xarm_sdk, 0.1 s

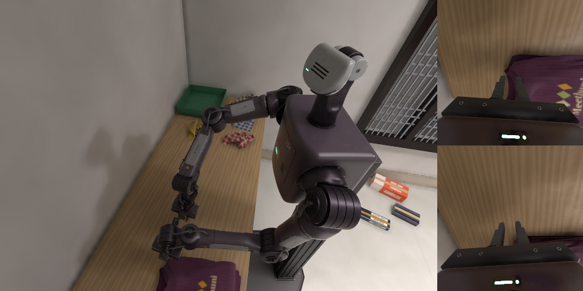R 503 1 161, 17 -5 -98, -94 28 -18, 23. L 553 167 161, 17 -5 -98, -94 29 -17, 22. Base. Camera 364 510 1145, -2 -71 -70, -100 1 2
right.set_servo_cartesian([502.6, 1.4, 160.7, -169.8, -0.2, -106.8])
right.set_gripper_position(178)
left.set_servo_cartesian([553.3, 167.5, 160.8, -170.0, 0.0, -107.0])
left.set_gripper_position(168)
base.move(0.0, 0.0, 0.0)

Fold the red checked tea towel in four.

right.set_servo_cartesian([502.4, 0.2, 160.8, -169.8, -0.2, -106.8])
left.set_servo_cartesian([553.1, 166.1, 161.2, -169.9, 0.1, -107.0])
base.move(-20.0, -53.8, -1.7)
